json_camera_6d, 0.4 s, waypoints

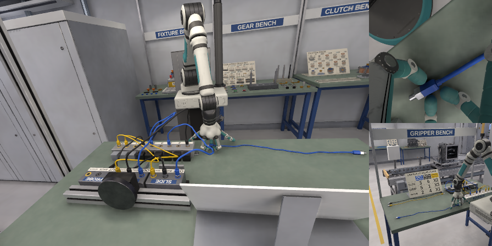R 137 121 852, 14 84 53, -14 55 -82, 27, tips 0 -22 132, 111 -36 131, 13 17 132, -12 17 132, -113 -37 129. Base. Camera 473, -11 -91 -41
{"arm": {"position": [0.137, 0.121, 0.852], "rotation": [0.980, -0.040, -0.193, -0.140, 0.548, -0.825], "gripper": 0.027, "thumb": [0.000, -0.022, 0.132], "index": [0.111, -0.036, 0.131], "middle": [0.013, 0.017, 0.132], "ring": [-0.012, 0.017, 0.132], "little": [-0.113, -0.037, 0.129]}, "base": [0.000, 0.000, 0.000]}

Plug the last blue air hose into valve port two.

{"arm": {"position": [0.137, 0.123, 0.853], "rotation": [0.980, -0.040, -0.193, -0.140, 0.551, -0.823], "gripper": 0.017, "thumb": [0.000, -0.015, 0.132], "index": [0.114, -0.037, 0.128], "middle": [0.009, 0.013, 0.133], "ring": [-0.010, 0.014, 0.133], "little": [-0.113, -0.037, 0.129]}, "base": [0.000, 0.000, 0.000]}
